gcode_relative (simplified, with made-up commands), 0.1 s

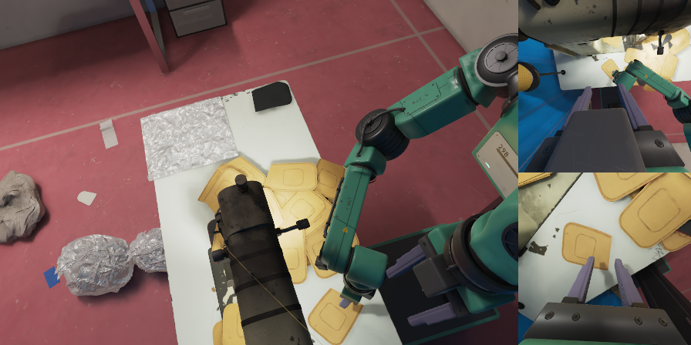R 408 27 63, 5 5 -100, -71 -70 -7, 38. L 414 95 485, 21 0 -98, 1 -100 0, 50. Camera 577 131 968, -5 -48 -87, -96 27 -9

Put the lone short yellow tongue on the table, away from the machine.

T1 G91 G1 X0.3 Y0.9 Z-3.8
